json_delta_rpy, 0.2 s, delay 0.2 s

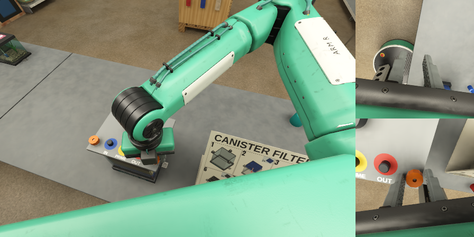R 298 19 197, -1 -1 -100, -9 -100 1, 35. L 401 504 317, -1 0 -100, 88 -48 -1, 28. Base. Camera 124 -11 636, 55 -11 -83, -19 -98 0

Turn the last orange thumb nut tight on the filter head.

{"right": {"position": {"x": 0.2, "y": 0.3, "z": 0.5}, "rotation": {"roll": 0.2, "pitch": 0.6, "yaw": 24.4}}}
